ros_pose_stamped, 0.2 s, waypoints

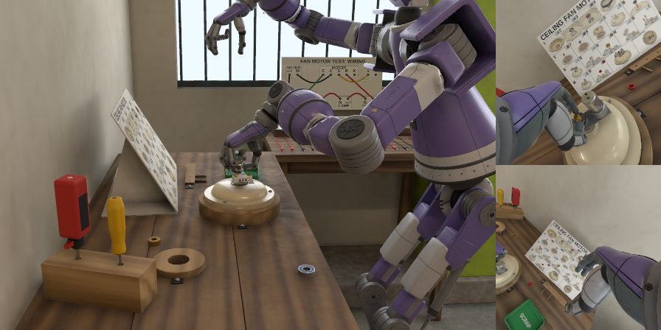R 521 -232 393, 0 0 -100, 97 26 0, 62, tips 15 8 125, 24 86 126, 6 85 125, -10 40 66. L 503 53 108, 3 1 -100, -100 -6 -3, 9, tips 18 -29 107, 18 -63 108, 6 -44 65, -10 -42 58. Base. Camera 575 1310 509, -7 -95 -29, -100 7 1
right_pose: {position: {x: 0.5215, y: -0.2322, z: 0.3929}, orientation: {x: 0.609, y: 0.793, z: 0.001, w: 0.000}}
right_gripper: {position: 0.0620}
right_thumb: {thumb_x: 0.0150, thumb_y: 0.0083, thumb_z: 0.1245}
right_index: {index_x: 0.0240, index_y: 0.0857, index_z: 0.1258}
right_middle: {middle_x: 0.0064, middle_y: 0.0849, middle_z: 0.1248}
right_ring: {ring_x: -0.0100, ring_y: 0.0404, ring_z: 0.0657}
left_pose: {position: {x: 0.5034, y: 0.0533, z: 0.1082}, orientation: {x: -0.728, y: 0.685, z: -0.010, w: 0.014}}
left_gripper: {position: 0.0092}
left_thumb: {thumb_x: 0.0176, thumb_y: -0.0294, thumb_z: 0.1068}
left_index: {index_x: 0.0179, index_y: -0.0629, index_z: 0.1084}
left_middle: {middle_x: 0.0063, middle_y: -0.0444, middle_z: 0.0648}
left_ring: {ring_x: -0.0100, ring_y: -0.0421, ring_z: 0.0579}
base: {forward: 0.0000, left: 0.0000, turn_left: 0.000}

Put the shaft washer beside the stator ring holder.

right_pose: {position: {x: 0.5215, y: -0.2322, z: 0.3928}, orientation: {x: 0.609, y: 0.793, z: 0.001, w: 0.000}}
right_gripper: {position: 0.0623}
right_thumb: {thumb_x: 0.0150, thumb_y: 0.0084, thumb_z: 0.1246}
right_index: {index_x: 0.0241, index_y: 0.0859, index_z: 0.1249}
right_middle: {middle_x: 0.0064, middle_y: 0.0851, middle_z: 0.1249}
right_ring: {ring_x: -0.0100, ring_y: 0.0406, ring_z: 0.0649}
left_pose: {position: {x: 0.5034, y: 0.0533, z: 0.1120}, orientation: {x: -0.728, y: 0.685, z: -0.010, w: 0.013}}
left_gripper: {position: 0.0000}
left_thumb: {thumb_x: 0.0169, thumb_y: -0.0324, thumb_z: 0.1048}
left_index: {index_x: 0.0188, index_y: -0.0572, index_z: 0.1060}
left_middle: {middle_x: 0.0064, middle_y: -0.0446, middle_z: 0.0648}
left_ring: {ring_x: -0.0099, ring_y: -0.0422, ring_z: 0.0577}
base: {forward: 0.0000, left: 0.0001, turn_left: 0.000}
